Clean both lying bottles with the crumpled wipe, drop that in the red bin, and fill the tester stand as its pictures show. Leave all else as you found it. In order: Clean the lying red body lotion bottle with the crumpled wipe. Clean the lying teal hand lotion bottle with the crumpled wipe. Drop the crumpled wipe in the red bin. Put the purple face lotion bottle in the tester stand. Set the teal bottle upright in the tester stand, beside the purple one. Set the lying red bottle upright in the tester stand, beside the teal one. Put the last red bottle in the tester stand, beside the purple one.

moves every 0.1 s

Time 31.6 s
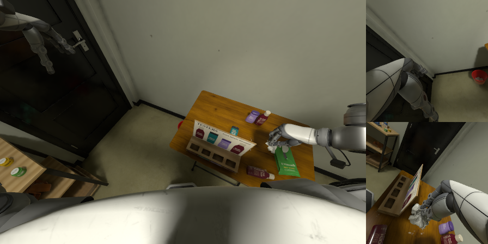C557 R601631307492599509424488564000t517543635i526555636m506553636r489551632e641506258 L393560353500600500508500400104t509510633i525388635m506387635r489387631e350560270

Rt502519493
R500499499t502519493
Rt502519493
Rt502519493
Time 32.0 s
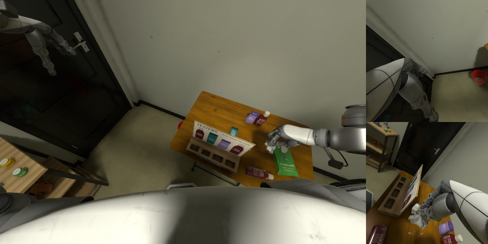C557 R601631307492599509424488564000t517543635i526555636m506553636r489551632e642507258 L393561353500600500508500400104t509510633i525388635m506387635r489387631e350561269

Rt502519493
Rt502519493
Rt502519493 L500499499
Rt502519493
Rt502519493
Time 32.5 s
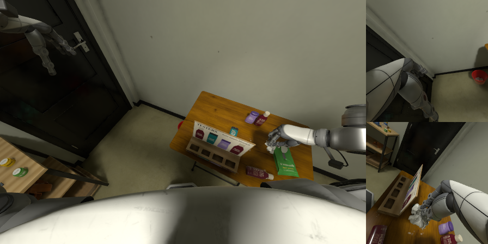C557 R601631307492599509424488564000t517543635i526555636m506553636r489551632e642507258 L393561353500600500508500400104t509510633i525388635m506387635r489387631e350561269

R500502498500501499500t502519493
R499513497499504499500t502519493
R498526495498509498500t502519493
R498540493497514497500t502519493
